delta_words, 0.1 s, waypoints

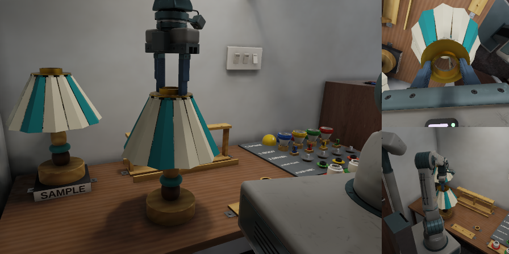R -41 70 579, 0 100 0, 82 0 -58, 52. Base. Camera 1157, 1 26 96, 100 -2 0

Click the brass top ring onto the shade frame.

R up 2 close 3 B501500500
